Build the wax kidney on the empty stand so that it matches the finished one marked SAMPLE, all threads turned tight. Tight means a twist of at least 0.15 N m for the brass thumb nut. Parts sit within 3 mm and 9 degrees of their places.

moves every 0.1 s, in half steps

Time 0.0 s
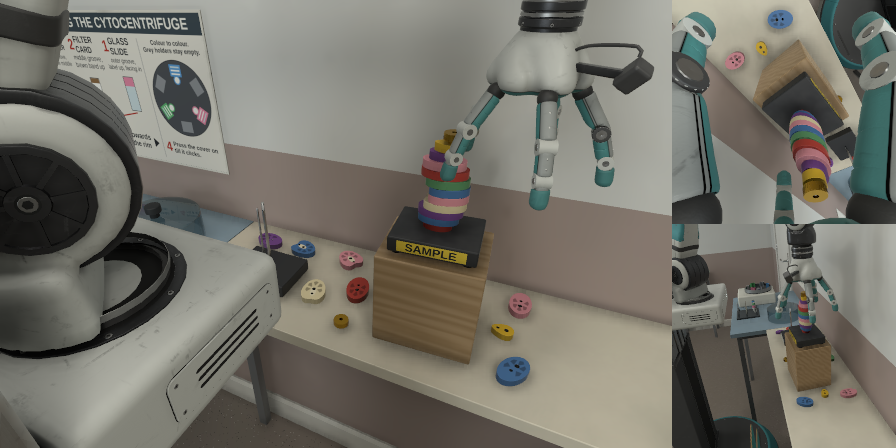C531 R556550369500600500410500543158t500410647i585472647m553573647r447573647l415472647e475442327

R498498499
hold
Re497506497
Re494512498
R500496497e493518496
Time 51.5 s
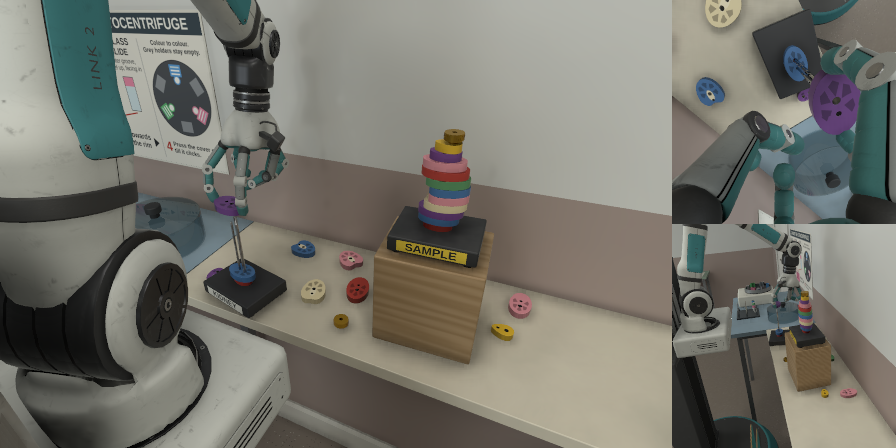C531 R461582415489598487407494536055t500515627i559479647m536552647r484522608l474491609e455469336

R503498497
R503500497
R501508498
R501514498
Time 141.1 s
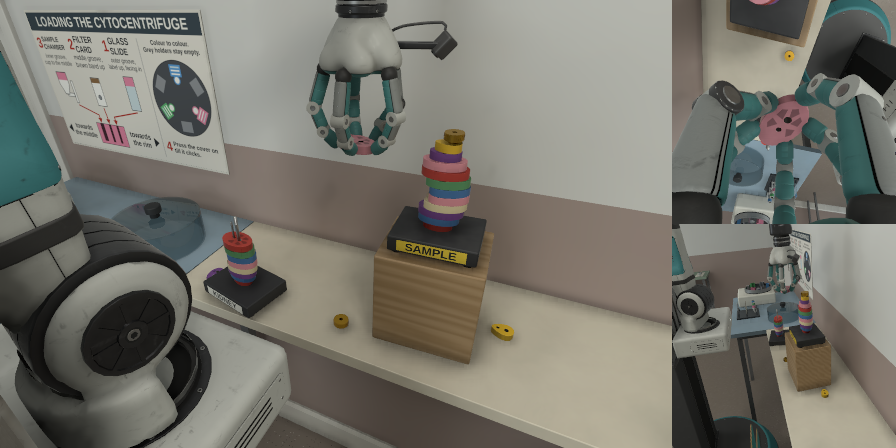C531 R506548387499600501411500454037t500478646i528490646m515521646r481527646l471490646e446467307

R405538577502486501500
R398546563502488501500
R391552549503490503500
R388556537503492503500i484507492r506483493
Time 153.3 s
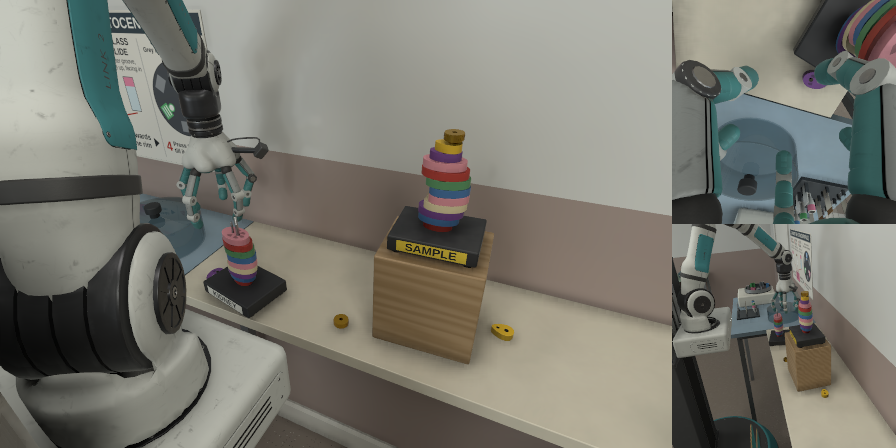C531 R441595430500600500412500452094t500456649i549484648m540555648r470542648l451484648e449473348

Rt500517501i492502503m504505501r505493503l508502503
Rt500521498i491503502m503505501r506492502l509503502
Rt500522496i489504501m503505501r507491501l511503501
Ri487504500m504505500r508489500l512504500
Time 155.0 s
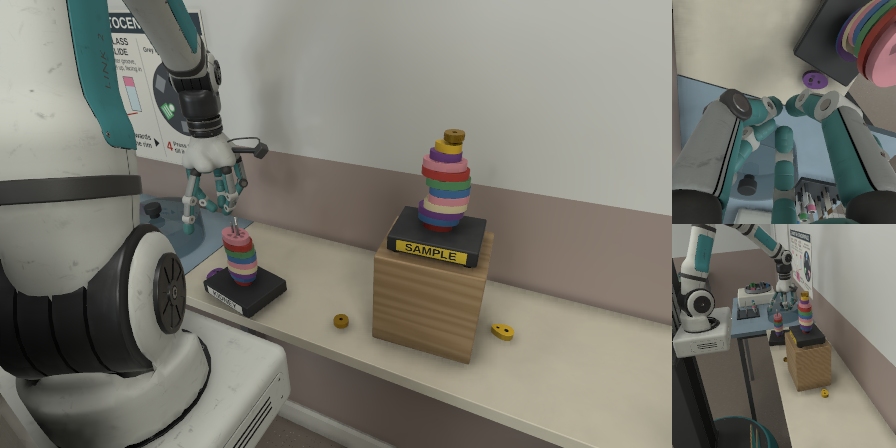C531 R441596430500600500412500452066t500484646i516495647m553573647r490514646l484495647e448473348

R510556513505500497500
R513570519508500496500
R511572517508500496500
R508562512508500496500
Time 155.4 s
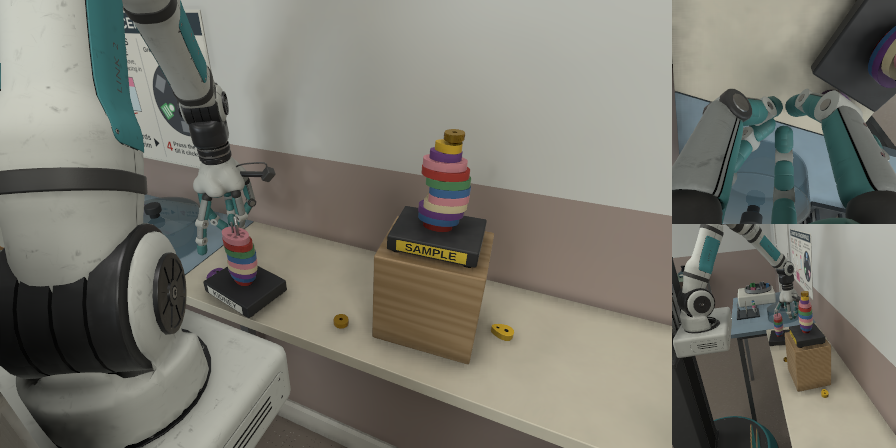C531 R443611434503600505412505452066t500484646i516495647m553573647r490514646l484495647e448478358

R503542505
R501526498
R501512498
hold
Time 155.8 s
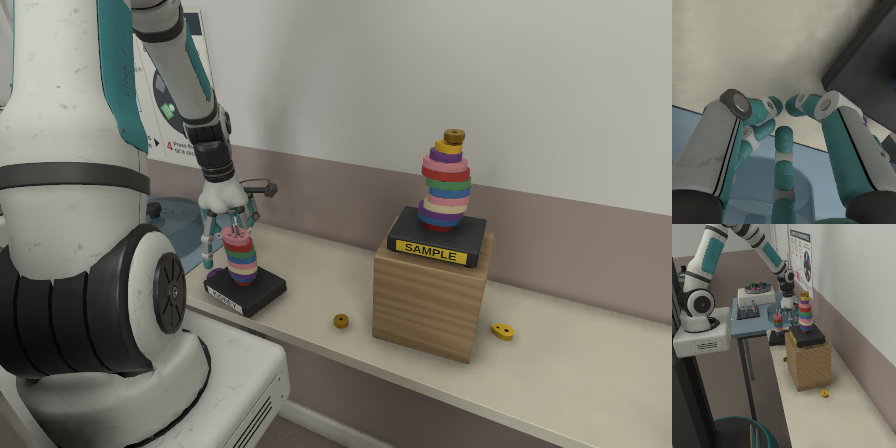C531 R443618435504600507413507452066t500484646i516495647m553573647r490514646l484495647e447480362

hold
hold
R501488496t500487500i512496500m464451500r493510500l488496500
R501480496t500483500i515495500m467454500r491513500l485495500
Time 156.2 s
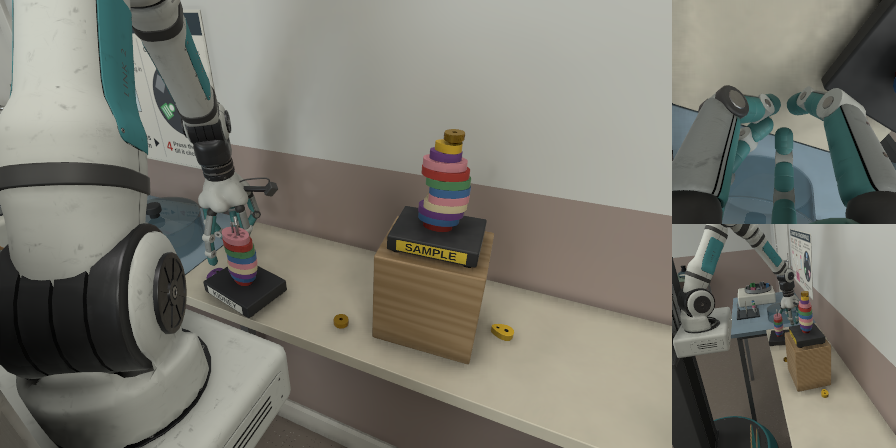C531 R444617435504600507413507452060t500481647i518494647m545562650r489515646l482494647e447480361

R501474496t500483500i517495500m476467496r490514500l483495500
R502474494499500502500t500487500i514495500m496494496r491512500l486495500
R504476493499498502500t500489500i513496500m503504499r492511500l487496500
R504478493499498502500t500489500i512496500m506508500r493510500l488496500
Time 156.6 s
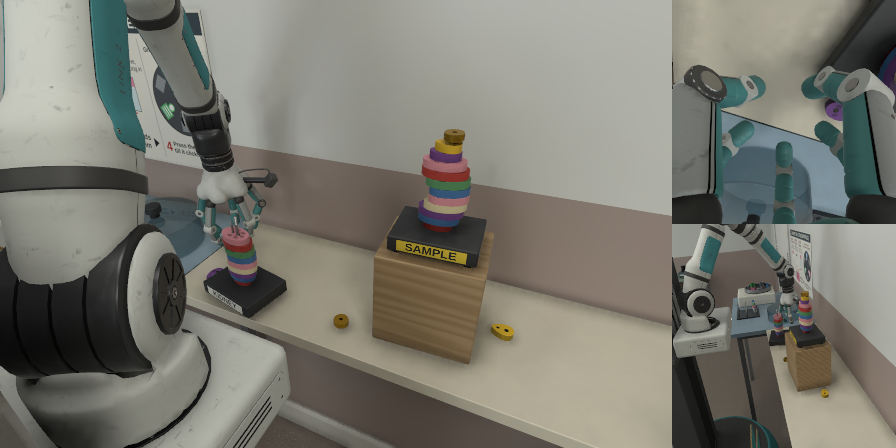C531 R444611434503600506413506451065t500459647i538488647m524533647r477533646l462488647e448478358

R501478493t500489500i512496500m507509500r493510500l488496500
R500478494497500500500t500489500i511496500m507509500r493509500l489496500
R498478493t500489500i511496500m507509500r493509500l489496500
R498480493499500502500t500490500i510497500m506509500r493509500l490497500
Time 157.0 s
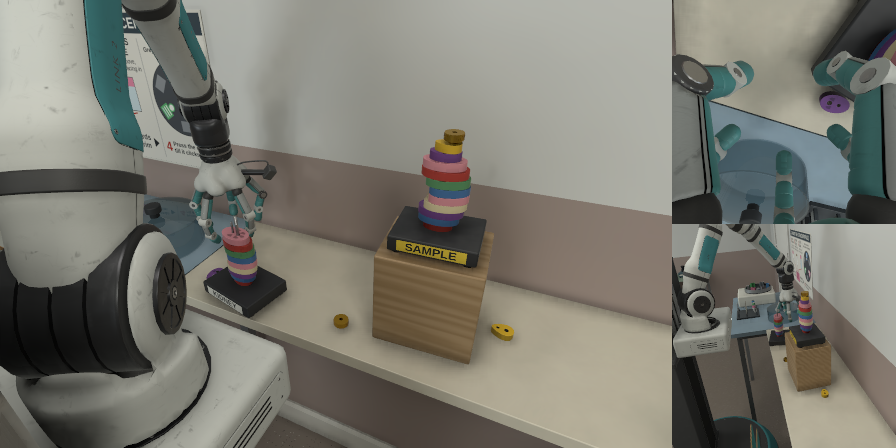C531 R444608434503600505413505451089t500447647i550484647m531542647r469542646l450484647e448476355

R496480492497500503500t500493500
R497480495l496499500
R497480495497500500500
R498482493
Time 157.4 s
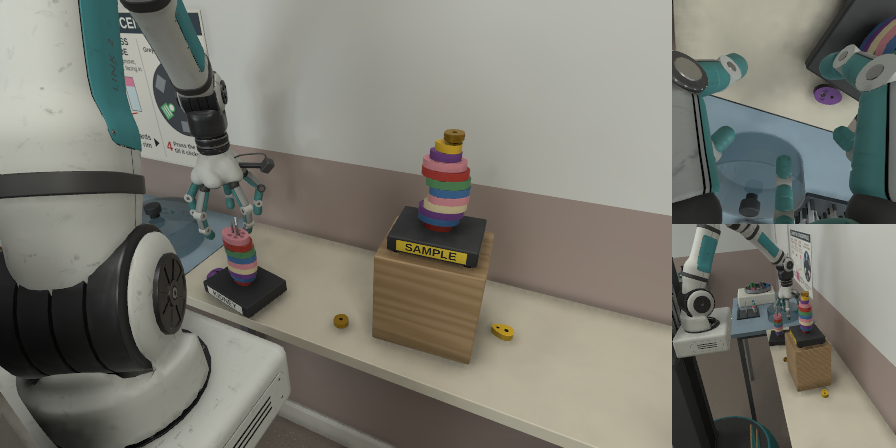C531 R443603432502600503413503451103t500440647i556482647m535548647r465548646l444482647e448475353

R497482495499500502500
R498482493499500502500i501500500
R500482494499500502500
R500484494
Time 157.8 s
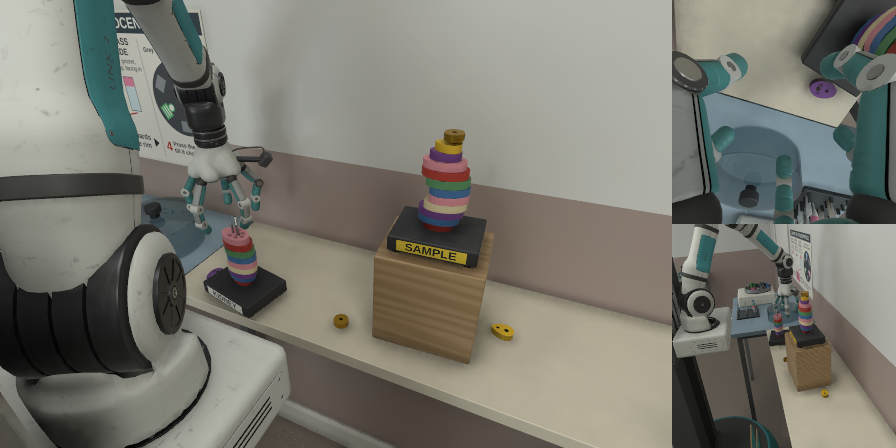C531 R442600432501600502413502451103t500440647i557482647m535548647r465548646l444482647e449474351

R497484495497500500500
R497486495
R498486493499502502500
R499484492
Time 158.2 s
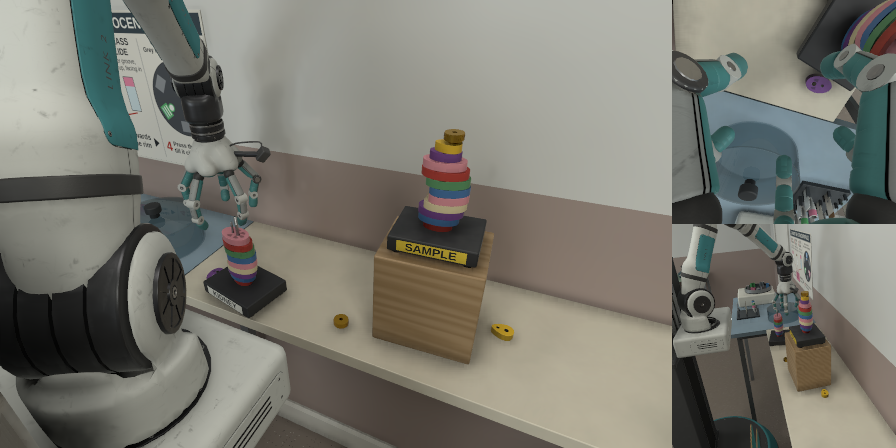C531 R441597431500600501413500452103t500440647i557482647m535548647r465548646l444482647e449474349

R498484490
R496486492
hold
hold
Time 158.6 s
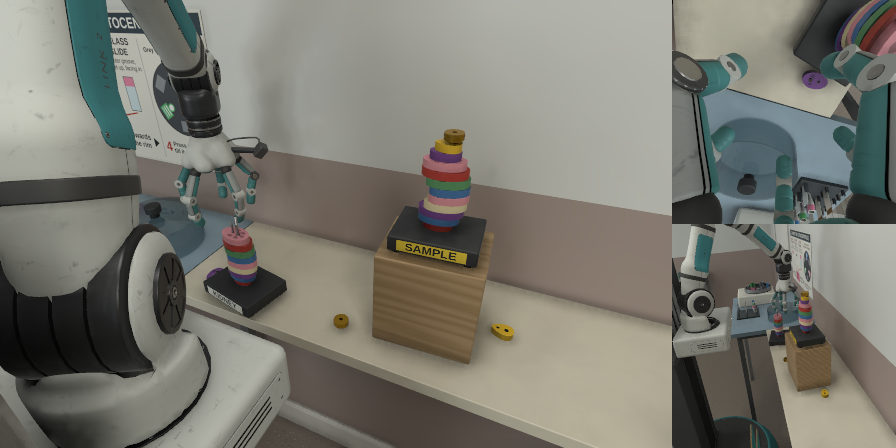C531 R441595430500600501412500452103t500440647i557482647m535548647r465548646l444482647e449473347

hold
Rt500524500i485505500m508510500r508489501l514505500
Rt500514505i492502504m506508501r505494504l507502504
Rt500514504i492502503m505507501r505494503l508502503
Rt500517501i492502503m504505501r505493503l508502503
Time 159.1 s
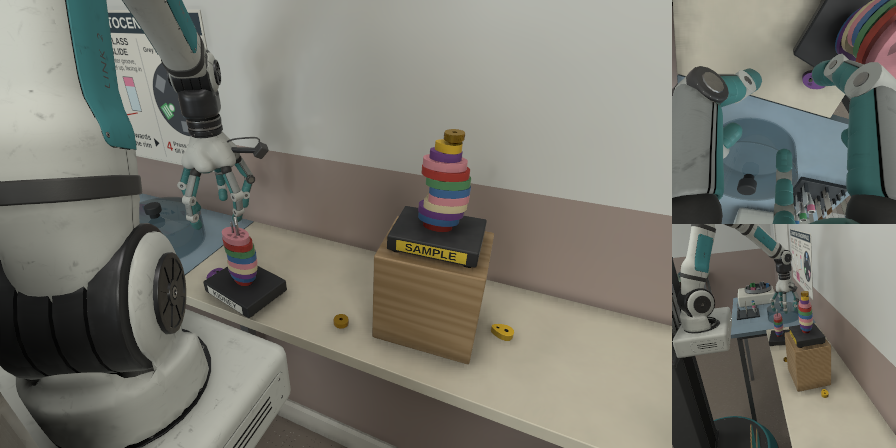C531 R441595430500600501412500452094t500456650i549484649m540556648r469542649l451484649e449473347

Rt500522498i490503502m504505501r506492502l510503502
Rt500522496i489504501m504505500r506491501l511504501
Ri487504500m504506500r508489500l513504500
Ri486505498m504506500r508488499l514505499
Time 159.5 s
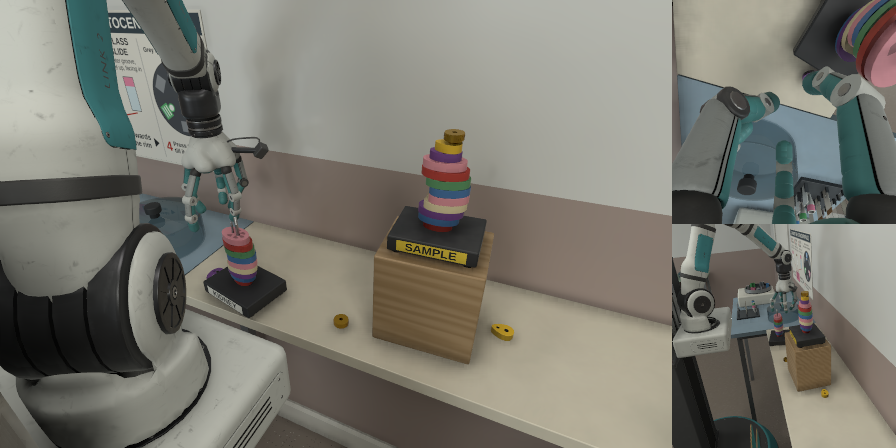C531 R441595430500600501412500452075t500482648i536488651m546563648r477532651l464488651e449473347

Ri485505497m504506499r508488498l514505497
Ri485505497m504506499r509488497l514505497
Ri488504497m504506499r508489497l512504497
Rm503504499r506492497l508503498
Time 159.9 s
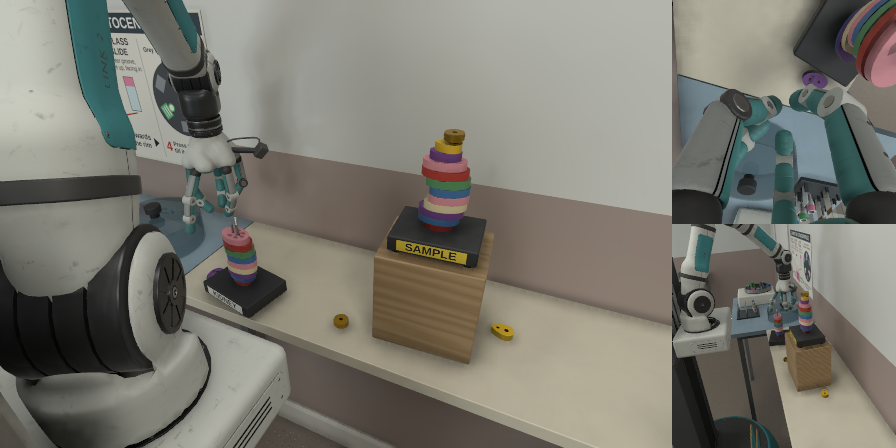C531 R441595430500600501412500452068t500483647i519494648m551571647r487518648l480494648e449473347

R501500498
R503512503
R506530508501500498500
R508556515505500497500
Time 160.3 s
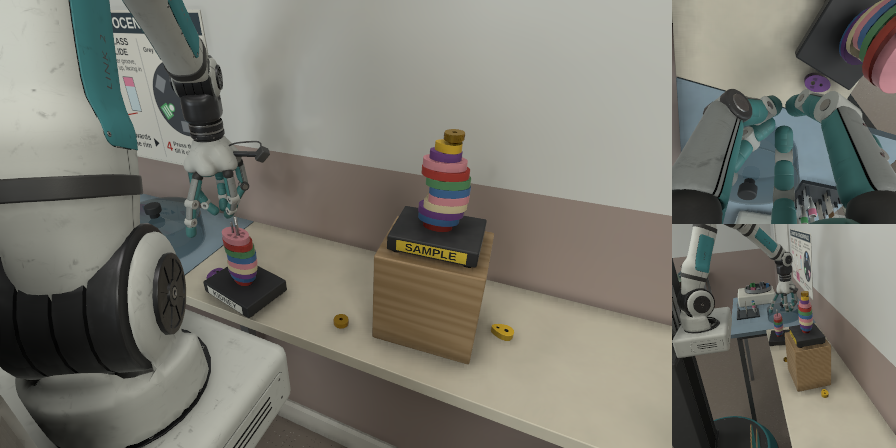C531 R441599431500600501412501452066t500483647i516495647m553573647r490513647l484495647e448474350

R510572519508500496500
R511572517508500496500
R510560513508500496500
R505542504
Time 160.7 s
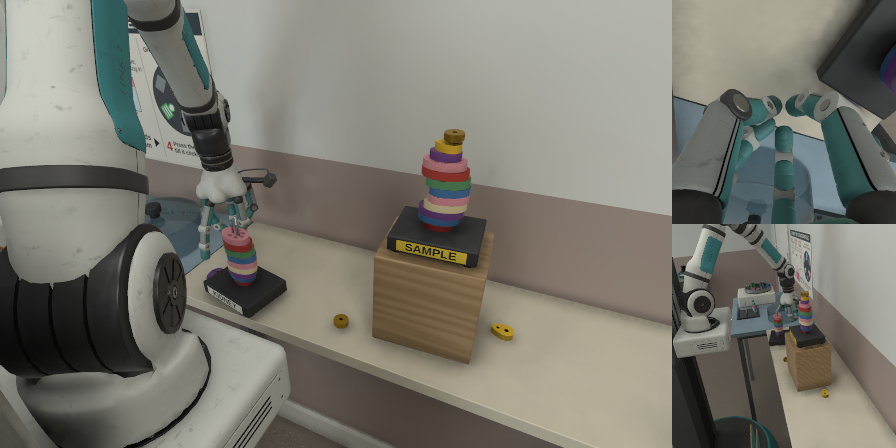C531 R443614435503600506413506452066t500483647i515495647m553573647r490513647l484495647e448479360

R500526500
R501512498
hold
hold
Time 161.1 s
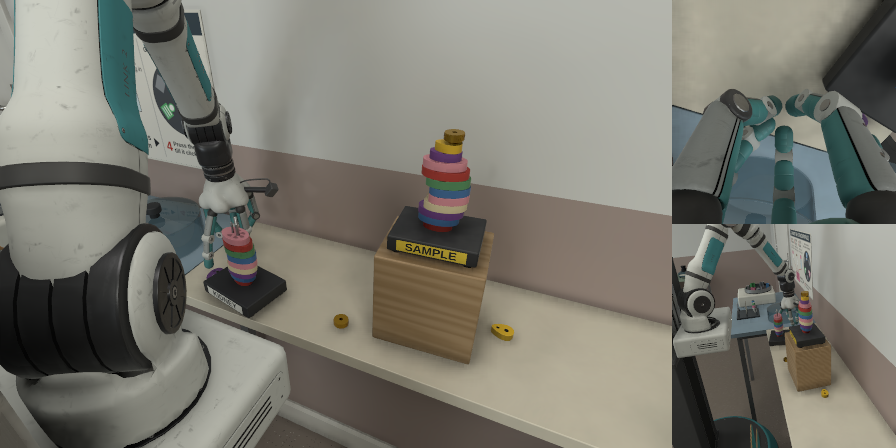C531 R444618436504600507413506452066t500483647i515495647m553573647r490513647l484495647e448480362

R500498497
R500496497t500490500i510497500m480473506r494508500l490497500
R500490497t500486500i513496500m465452500r492511500l487495500
R501480496t500485499i515495499m471460497r491513500l485495499
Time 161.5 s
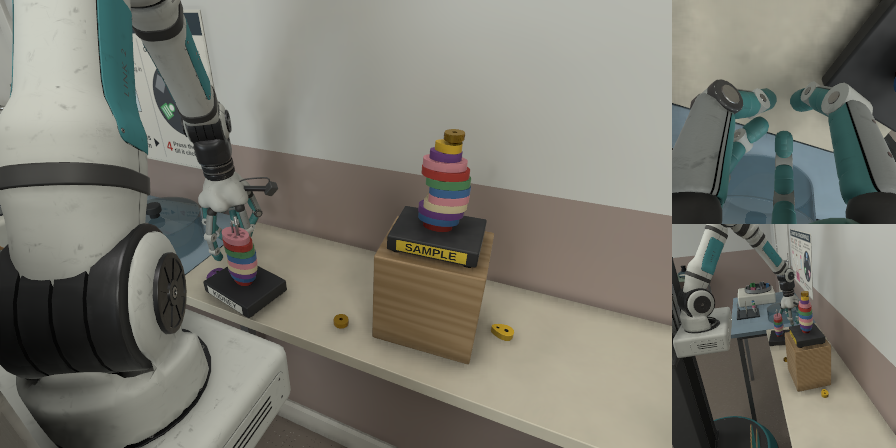C531 R443616435504600507413506452052t500473647i524492647m528539651r485521646l475492647e448480361

R502476494t500487500i514496500m487481495r492511501l487495500
R504474495t500489500i513496500m500500497r492510500l488496500
R502476494499498502500t500489500i512496500m505506499r493510500l488496500
R502476494t500489500i511496500m506509500r493510500l489496500
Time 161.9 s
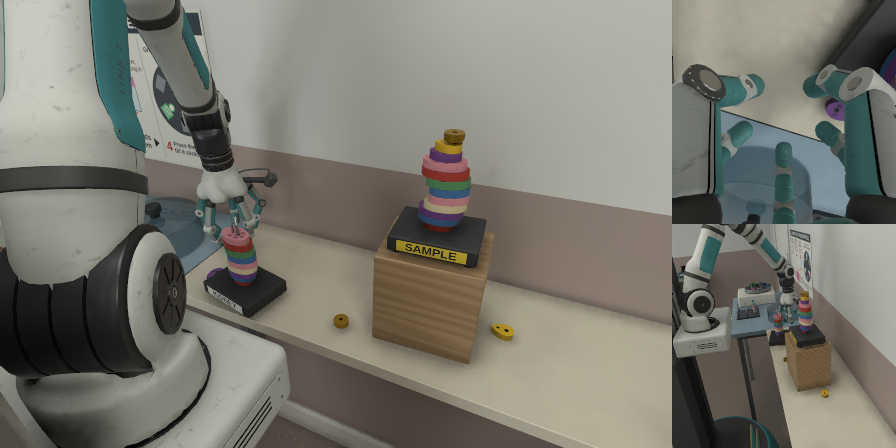C531 R444611435503600506413506451067t500458647i539487647m524533647r476533647l461487647e448478358

R501478493499500502500t500489500i511496500m507509500r493510500l489496500
R499480492497500500500t500489500i511496500m507510500r493510500l489497500
R499480492497500500500t500489500i511496500m507510500r493510500l489497500
R497480495499500502500t500491500i510497500m506508500r494508500l490497500
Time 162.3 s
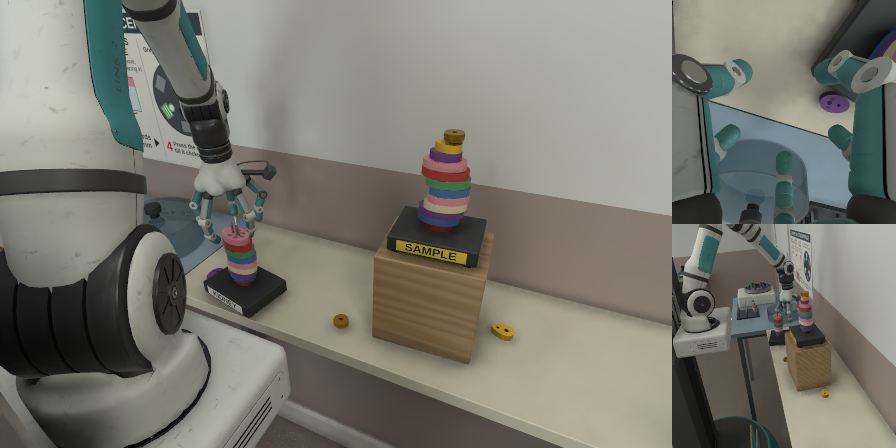C531 R443607434502600505413505451095t500444647i552483647m533545647r467545647l448483647e448476355

R497480495499500502500
R497480495497500500500
R497480495497500500500
R498482493499500502500
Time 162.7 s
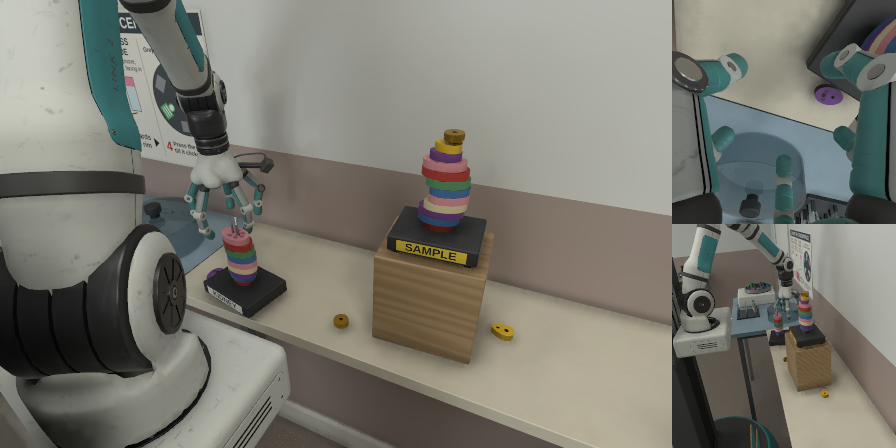C531 R443603433502600503413503451103t500440647i557481647m535548647r465548647l443482647e448475353

R498482493499500502500
R498482493
R497482495499500502500
R500482494499500502500
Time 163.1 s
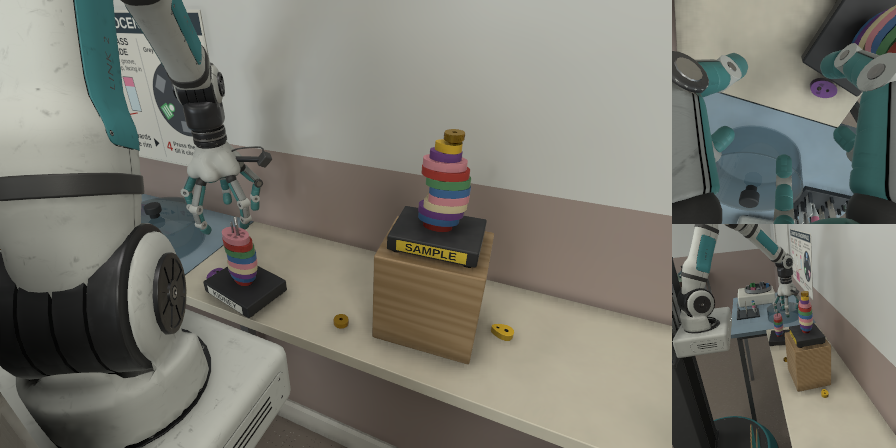C531 R442600432501600502413502451103t500440647i557481647m535548647r465548647l443482647e448474351

R500484494497500500500
R498486493
R498486493499500502500
R499484492
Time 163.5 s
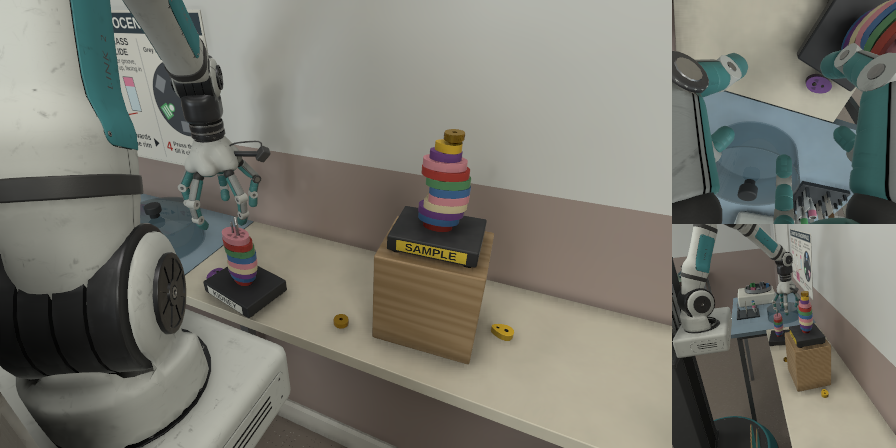C531 R441597431500600501413501451103t500440647i557481647m535548647r465548647l443482647e449474349

R498484493499502502500
R496486492
hold
hold
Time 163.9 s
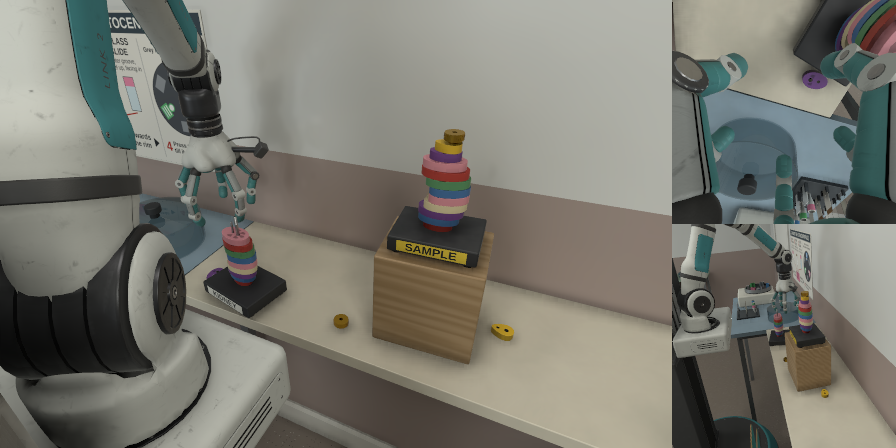C531 R441595430500600500412500452103t500440647i557481647m535548647r465548647l443482647e449473347

hold
Rt500512500i490503500m508511500r506491500l510503500
Rt500519502i490503502m505508501r507491502l510503502
Rt500514504i493502503m505507501r505494503l508502503
Rt500515503i492503503m504505501r505494503l508503503
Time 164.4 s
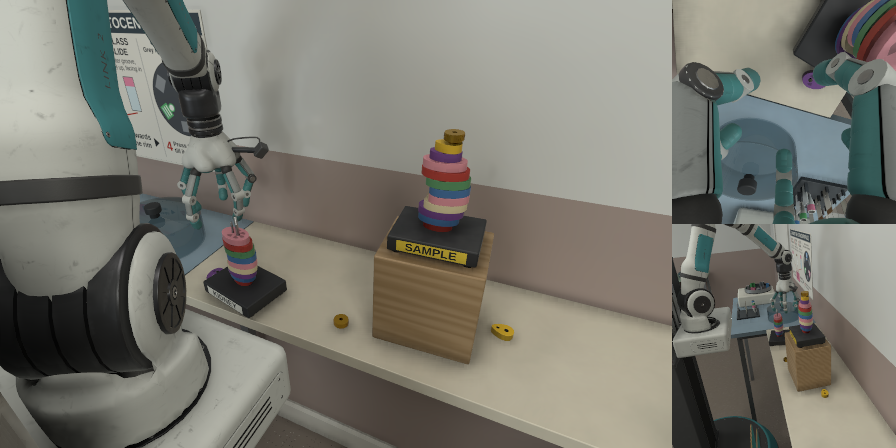C531 R441595430500600500412500452094t500456649i549484648m541556648r470541649l451484648e449473347

Rt500518500i492503503m504505501r505493503l508503503
Rt500522497i490503501m504505500r506491501l510503501
Rt500518496i489504500m504505500r507490500l512504500
Ri487504499m504505500r508489499l513504499
